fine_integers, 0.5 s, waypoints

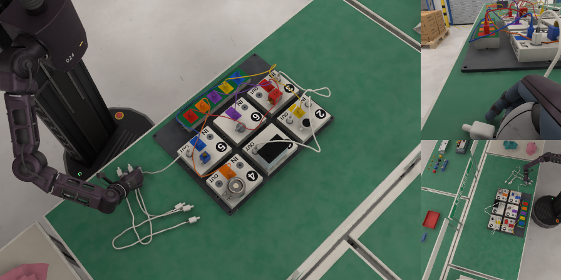R 388 -200 13, -52 43 -74, 64 77 0, 14, tips 13 21 105, 13 58 105, 5 37 63, -8 34 55, -18 33 50. Base. Camera 990 -573 1486, -25 37 -90, 89 46 -5
38841,-20048,1323,-8187,-22801,-3178,1365,1266,2118,10460,1281,5797,10529,517,3688,6265,-802,3373,5510,-1769,3281,4987,0,0,0

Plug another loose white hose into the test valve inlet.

38841,-20047,1318,-8186,-22800,-3177,188,1275,2853,10462,1288,5027,10532,513,3700,6287,-811,3427,5506,-1724,3290,4922,-1,-1,0
